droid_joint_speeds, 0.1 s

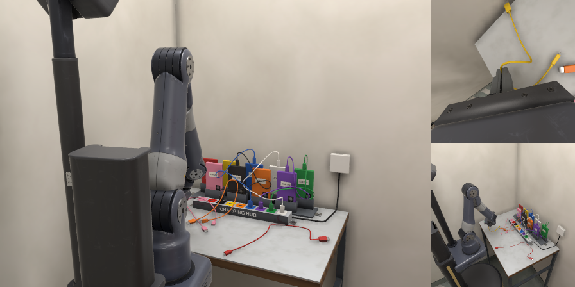R joints 1 23 128 62 43 71, 329 132 72, 8 60 -80, 85 -46 -26, 1. Torso joints 494. Base. Camera -804 -391 590, 94 27 -22, 27 -96 -1

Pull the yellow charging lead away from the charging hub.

[0.78, 0.19, 0.01, -0.60, 0.17, -0.57, 1.00, 0.000, 0.000, 0.000, 0.00]
